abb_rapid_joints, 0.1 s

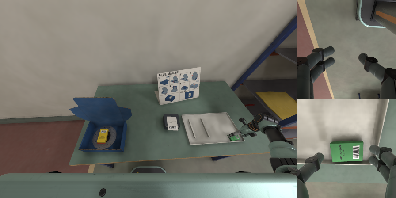R joints 9 50 50 52 -73 51, 373 -658 847, 0 0 -100, 14 -99 0, 85, tips 0 -52 145, 12 50 147, -12 51 146. L joints -64 8 91 8 -40 90, -144 285 701, -24 0 -97, 0 -100 0, 44, tips 0 31 145, 12 -30 147, -12 -30 147. Torso joints 840. Base. Head 0 52. Camera 125 -2 1596, 62 0 -78, 0 -100 0
T_ROB_R: MoveAbsJ [9.2,50.0,49.6,52.1,-73.4,50.7], vmax, fine, tool0;
T_ROB_R: g_MoveTo 84.8;
T_ROB_R: Set_thumb [0.0,-51.5,145.5];
T_ROB_R: Set_index [11.5,50.1,146.8];
T_ROB_R: Set_middle [-11.5,50.5,146.4];
T_ROB_L: MoveAbsJ [-64.1,7.9,90.7,7.6,-40.5,90.5], vmax, fine, tool0;
T_ROB_L: g_MoveTo 44.3;
T_ROB_L: Set_thumb [0.0,31.3,145.4];
T_ROB_L: Set_index [11.5,-30.1,146.5];
T_ROB_L: Set_middle [-11.5,-30.2,146.9];
Set_torso [840.2];
Set_base [0.0,0.0,0.0];
Set_head [0.0,51.5];

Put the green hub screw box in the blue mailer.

T_ROB_R: MoveAbsJ [12.2,47.6,44.1,49.6,-71.1,47.9], vmax, fine, tool0;
T_ROB_R: g_MoveTo 84.9;
T_ROB_R: Set_thumb [0.0,-51.5,145.4];
T_ROB_R: Set_index [11.5,50.4,146.8];
T_ROB_R: Set_middle [-11.5,50.5,147.1];
T_ROB_L: g_MoveTo 44.5;
T_ROB_L: Set_thumb [0.0,31.4,145.3];
T_ROB_L: Set_index [11.5,-30.2,146.5];
T_ROB_L: Set_middle [-11.5,-29.5,146.8];
Set_base [-0.1,0.1,0.0];
Set_head [-0.1,51.5];
